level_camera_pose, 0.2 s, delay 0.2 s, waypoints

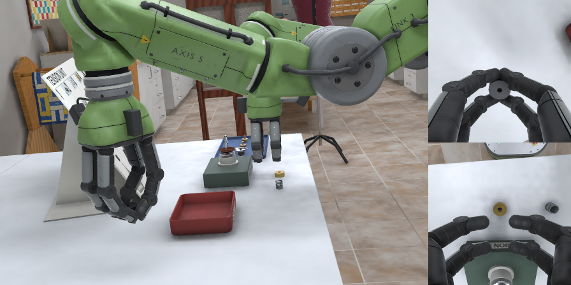R 80 317 1105, 0 100 0, -13 0 -99, 22, tips 18 -19 131, 18 19 131, -18 18 131, -18 -19 131. L -139 245 690, 0 100 0, 71 0 71, 0, tips 19 6 146, 18 -7 146, -18 -6 146, -18 6 146. Base. Camera 1262, -2 24 97, 99 10 0
R520579526500600500487500401022t500500500i500500500m500500500r500500500 L465561423500600500571500571000t500500500i500500500m500500500r500500500 B500500500

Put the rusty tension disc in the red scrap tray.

R511564527500600500487500401021 L465561422500600500571500570000t499493497i500512495m500512495r500489495 B500501500
